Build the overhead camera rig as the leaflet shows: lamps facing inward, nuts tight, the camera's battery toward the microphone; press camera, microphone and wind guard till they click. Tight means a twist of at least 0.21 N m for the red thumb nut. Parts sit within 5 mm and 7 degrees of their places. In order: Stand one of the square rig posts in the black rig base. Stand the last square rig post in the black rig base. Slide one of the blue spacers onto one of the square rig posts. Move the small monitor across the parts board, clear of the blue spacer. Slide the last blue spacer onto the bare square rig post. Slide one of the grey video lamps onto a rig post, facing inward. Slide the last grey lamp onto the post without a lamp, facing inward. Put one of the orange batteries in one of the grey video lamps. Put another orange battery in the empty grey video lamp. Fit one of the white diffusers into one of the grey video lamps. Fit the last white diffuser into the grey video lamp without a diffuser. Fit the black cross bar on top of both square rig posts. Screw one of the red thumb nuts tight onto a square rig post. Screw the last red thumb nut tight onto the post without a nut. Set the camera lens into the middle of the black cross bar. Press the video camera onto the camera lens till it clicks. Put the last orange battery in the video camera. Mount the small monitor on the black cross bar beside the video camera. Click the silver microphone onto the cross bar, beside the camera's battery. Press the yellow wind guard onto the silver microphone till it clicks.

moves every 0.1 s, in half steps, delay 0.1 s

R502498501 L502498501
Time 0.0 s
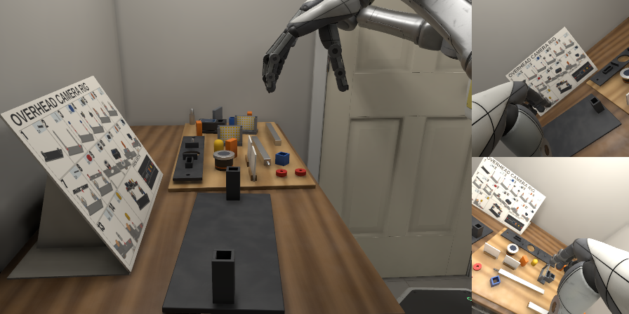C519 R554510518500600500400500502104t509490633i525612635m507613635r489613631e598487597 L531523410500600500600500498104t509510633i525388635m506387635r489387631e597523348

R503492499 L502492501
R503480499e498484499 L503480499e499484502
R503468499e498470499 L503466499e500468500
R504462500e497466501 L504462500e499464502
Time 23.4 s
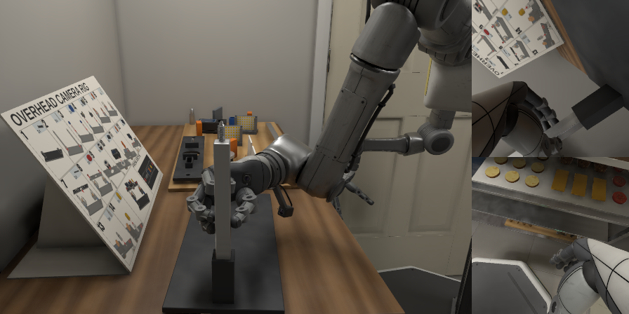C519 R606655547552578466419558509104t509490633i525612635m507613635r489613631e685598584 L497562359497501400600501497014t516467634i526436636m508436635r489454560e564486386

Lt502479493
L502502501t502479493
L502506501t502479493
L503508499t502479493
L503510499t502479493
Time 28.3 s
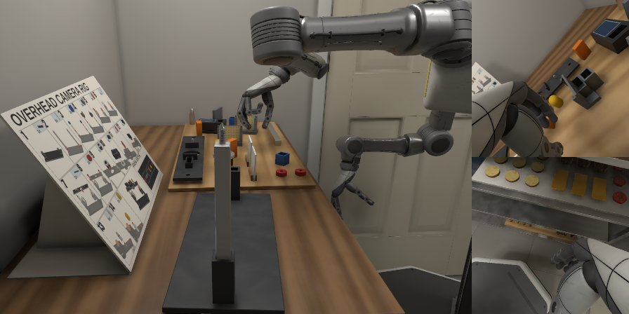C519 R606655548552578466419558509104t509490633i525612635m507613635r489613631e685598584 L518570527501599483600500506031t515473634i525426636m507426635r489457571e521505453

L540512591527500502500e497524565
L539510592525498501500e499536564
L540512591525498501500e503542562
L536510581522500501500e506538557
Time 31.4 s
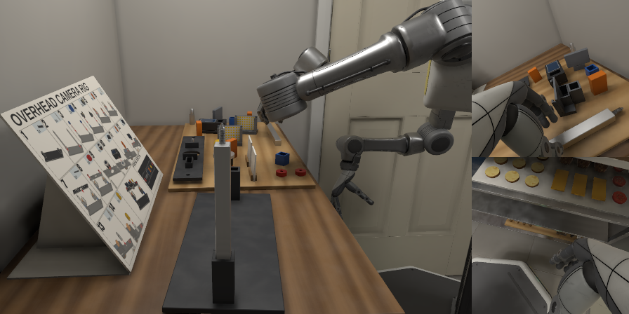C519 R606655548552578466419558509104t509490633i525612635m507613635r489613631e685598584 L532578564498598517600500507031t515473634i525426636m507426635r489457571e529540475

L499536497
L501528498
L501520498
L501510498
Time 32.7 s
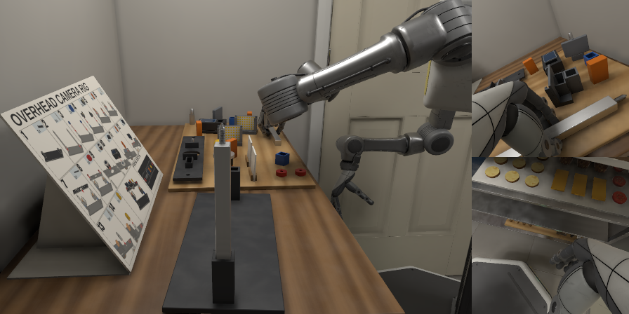C519 R606655548552578466419558509104t509490633i525612635m507613635r489613631e685598584 L532586564498598517600500508018t515468634i526434636m507434636r489457571e530542473

Lt501493498i499505498m500503498r500500499
Lt502484495i498508497m500506497r500500497
Lt502478492i498511496m500508495
Lt502479493r500500497
Lt502479493i498512496m499509496r500500497
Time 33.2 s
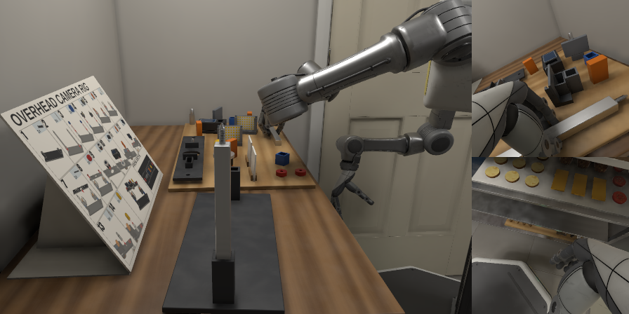C519 R606655548552578466419558509104t509490633i525612635m507613635r489613631e685598584 L532587564498598517600500508015t516466634i525436636m507435635r489457569e530542473

Lt502480493r500500497
Lt502480493r500499497
Lt502480493r500499497
L503490499t502480493r500499497
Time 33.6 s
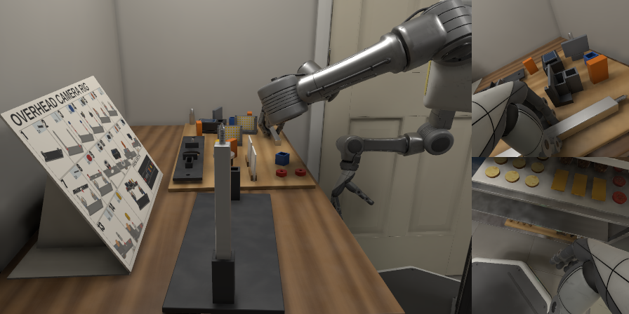C519 R606655548552578466419558509104t509490633i525612635m507613635r489613631e685598584 L532586564498598517600500508015t516466634i525436636m507435635r489456565e530542473

L503478499t502480493r500499497
L502460501t502480493e491478507
L500442500t501480494r500499498e481448509
L501424498t501480494r500498499e470412512
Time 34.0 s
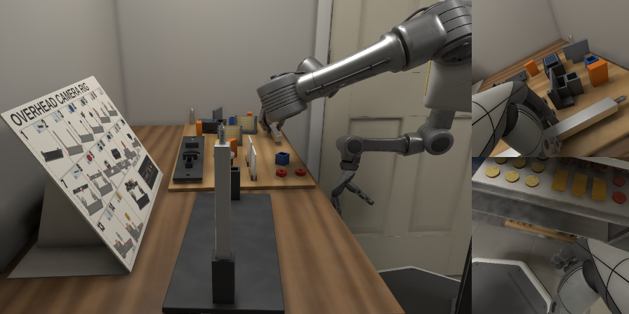C519 R606655548552578466419558509104t509490633i525612635m507613635r489613631e685598584 L532581564498598518600500508015t516466634i525436636m507435635r489455561e527537474

L503406499t501480493e466382515
L502394497t501479493e469362510
L501392491501500498500t501479493e477354496
L496398475506502497500t501479493e486376461
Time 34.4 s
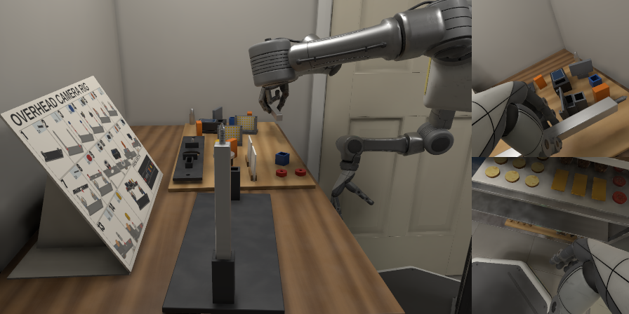C519 R606655548552578466419558508104t509490633i525612635m507613635r489613631e685598584 L531558563498598518600500508015t516466634i525436636m507435635r489453560e521509475

Re497500501 L489408452514504492500t501479493e492418419
L482430427520504486500t501479493e501458375
L475456409526504483500t501479493e516494342
L478476415524502486500t501479493e523510351
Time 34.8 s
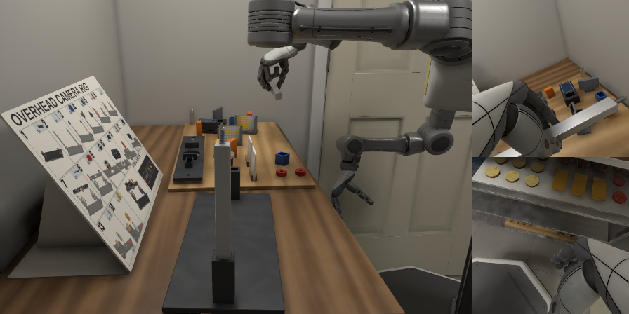C519 R606655548552578466419558508104t509490633i525612635m507613635r489613631e685598584 L529543552505595530600493505015t516466634i525436636m507435635r489453560e521498450

L485490438518502490500t501479493
L491496460511502493500t501479493
L493498468510500494500t501479493e521512440
L496498472510500494500t501479493e519550451
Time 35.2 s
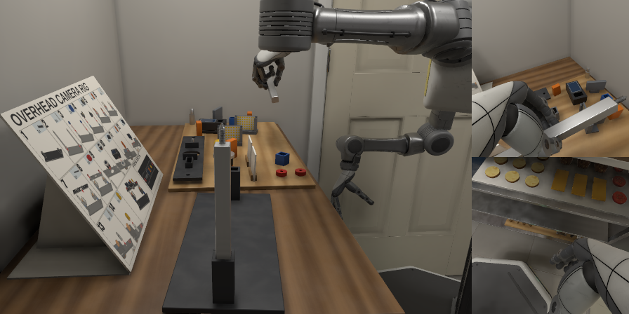C519 R606655548552578466419558509104t509490633i525612635m507613635r489613631e685598584 L526541540513590542599485502015t516466634i525436636m506435635r489453560e527500431

L495498469510502494500t501479493e522620467
L491498460511502493500t501479493e535688479
L486500448515498490500t501479493e554704490
L484500440515496490500t501479493e564666489
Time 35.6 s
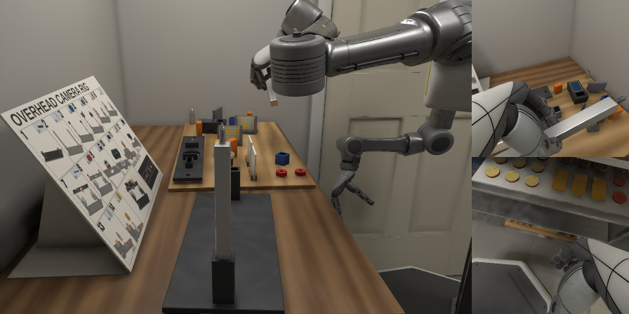C519 R606655548552578466419558509104t509490633i525612635m507613635r489613631e685598584 L524541532518585550598480500015t516466634i525436636m506435635r489453560e535533425

L486502436516498489500t501479493e566610471
L483500423521498487500t501479493m500508497e575568435
L479500406528496488500t501479493e590550414
L475498397531494490500t500479493e602548414
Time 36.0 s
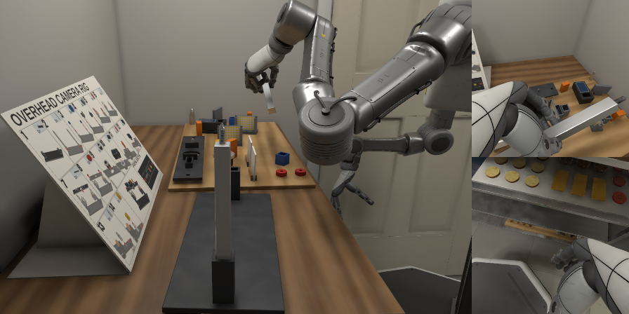C519 R606655548552578466419558509104t509490633i525612635m507613635r489613631e685598584 L520541516524574563596471497015t516466634i525436636m507435635r489453560e552551412

L475498397532492493500t500479493m499509496e606550430
L479498402533490499500t500479493e607556452
L480498407533490503500t500479493e604558468
L481500410533490508500t500479493e599556486
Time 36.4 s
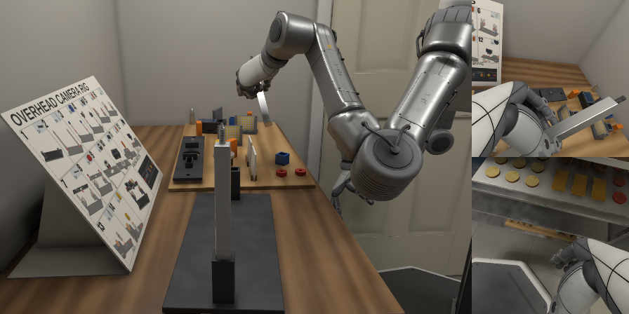C519 R606655547552578466419558509104t509490633i525612635m507613635r489613631e685598584 L514540494522555580595468495015t516466634i525436636m506435635r489453560e576563400

L482500413531488511500t500479493e590554497
L482500415532488512500t500479493
L480500419533492510500t500479493
L480500419533492510500t500479493
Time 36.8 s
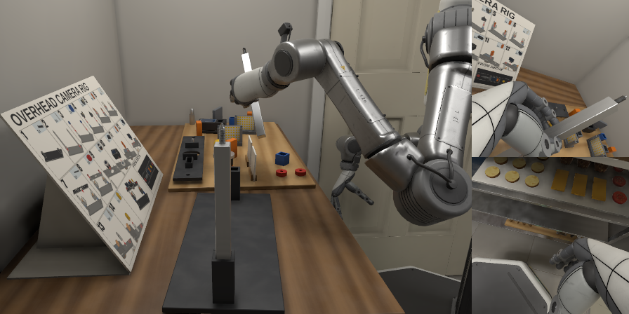C519 R606655547552578466419558509104t509490633i525612635m507613635r489613631e685598584 L508539473511532594597478496015t516466634i525436636m506435635r489453560e594573400

L481502417532492512500t500479493
L483502418532494512500t500479493e535532527
L482500420533494510500t500479493e520530533
L479500421535494511500t500479493
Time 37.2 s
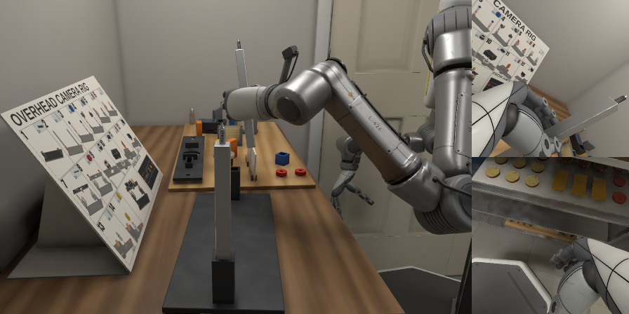C519 R606655547552578466419558509104t509490633i525612635m507613635r489613631e685598584 L504539455504508600599488497015t516466634i525436636m506435635r489453560e602580406

L480504423532496512500t500479493
L484506433529498510500t500479493
L488510445524498507500t500479493
L493518464516498505500t500479493
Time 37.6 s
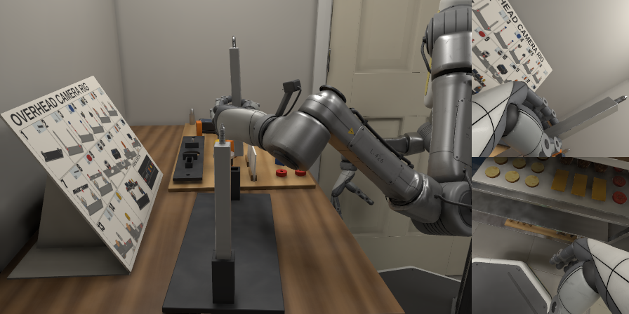C519 R606655547552578466419558509104t509490633i525612635m507613635r489613631e685598584 L500539441502488599600496497015t516466634i525436636m506435635r489453560e602584411

L497522482507500504500t500479493m500508497
L499514495503500502500t500479493
L503504499t500479493
Lt499479493
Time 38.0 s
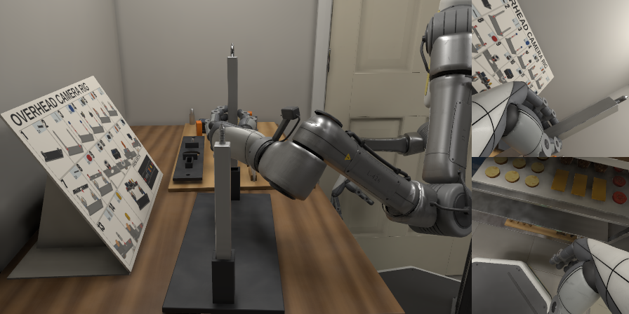C519 R606655547552578466419558509104t509490633i525612635m507613635r489613631e685598584 L498543437502482598600498497015t516466634i525436636m507435635r489453560e601585413

Lt499479493
L502496501t499479493
Lt499479493
Lt499479493i499511496
L502496504t499479493
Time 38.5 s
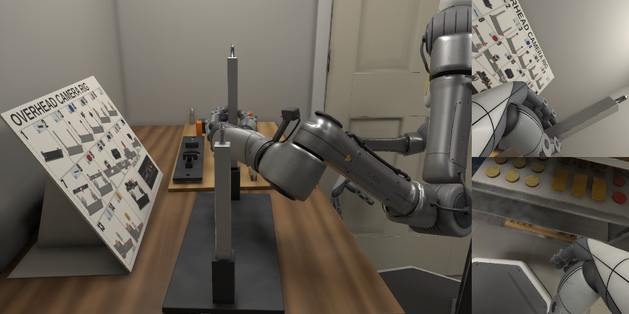C519 R606655547552578466419558509104t509490633i525612635m507613635r489613631e685598584 L498543437502482598600498497015t516466634i525436636m507435635r489453560e601585413

Lt499479493
L503496502t499479493m499509496
Lt499479493
Lt499479493
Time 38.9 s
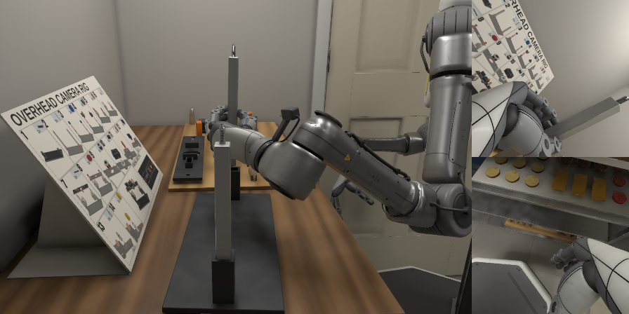C519 R606655547552578466419558509104t509490633i525612635m507613635r489613631e685598584 L498543437502482598600498497015t516466634i527436636m507435635r489453560e601585413

L503500499t499479493
L503504499499498497500t499479493
L505506499498498496500t500479493
L504508500t500479493
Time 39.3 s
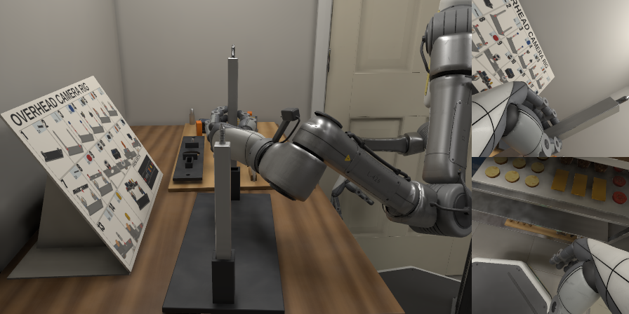C519 R606655547552578466419558509104t509490633i525612635m507613635r489613631e685598584 L499544437501483599600496498015t516466634i527436636m507435635r489453560e602585413

L503508502t500479493
L502508501t500479493
L503508499t500479493
Lt500479493
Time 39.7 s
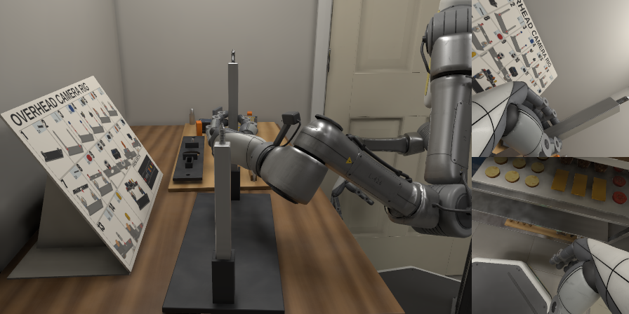C519 R606655547552578466419558509104t509490633i525612635m507613635r489613631e685598584 L499547437501483599600496498015t516466634i527436636m507435635r489453560e603585413

Lt500479493
Lt500479493
Lt500479493
Lt500479493
Lt500479492
Lt500479492
L504498500t500479493
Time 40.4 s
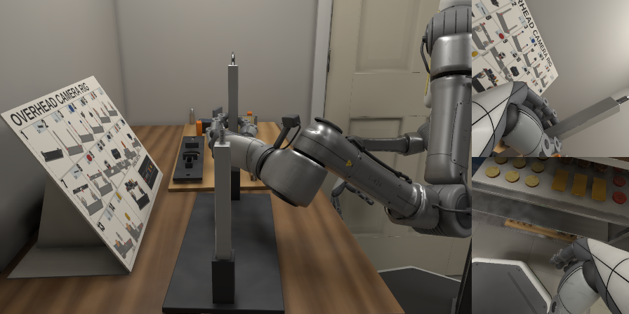C519 R606655547552578466419558509104t509490633i525612635m507613635r489613631e685598584 L499547437501483599600496498014t516466634i527436636m507435635r489453560e603586413

Lt500479493
Lt500479493
Lt500479493
Lt500479493
L502506501t502480494i497512496m500510496
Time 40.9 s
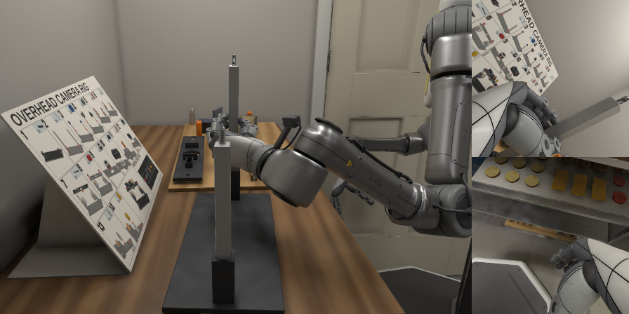C519 R606655547552578466419558509104t509490633i525612635m507613635r489613631e685598584 L499547437501483599600496498015t516466634i527436636m507435635r489453560e603586413

L502522501t502480494
L502538501t502480494
L502550501498500499500t502479493
L503552502t502479493
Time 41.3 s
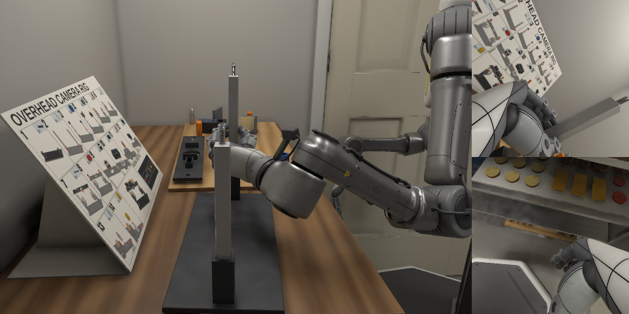C519 R606655547552578466419558509104t509490633i525612635m507613635r489613631e685598584 L499557437501484599600496498015t516467634i526437636m508436635r489453560e604587416

L503542502t502479493
L502526501t502479493
L503510499t502479493
Lt502479493
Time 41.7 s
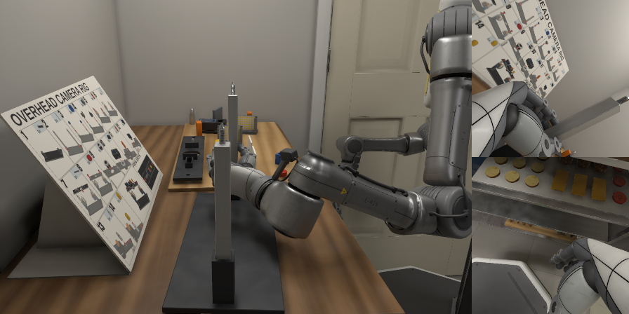C519 R606655547552578466419558509104t509490633i525612635m507613635r489613631e685598584 L499562437501484599600496498015t516467634i526437636m508436635r489453560e605588418

Lt502479493
Lt502479493
L503498502t502479493
L503502502t502479493
L503508502t502479493
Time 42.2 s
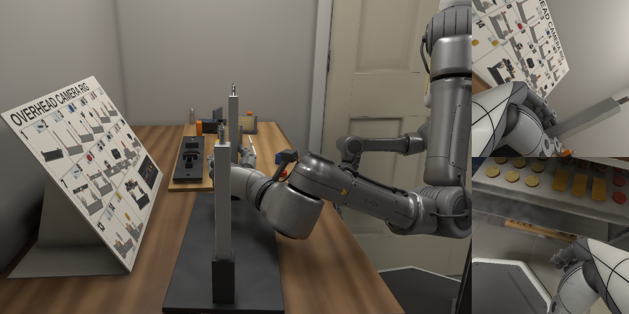C519 R606655547552578466419558509104t509490633i525612635m507613635r489613631e685598584 L499563437501484599600496498015t516467634i526437636m508436635r489453560e605588418

L503510499t502479493
L502498501t502479493
L502496501t502480493
Lt502480493
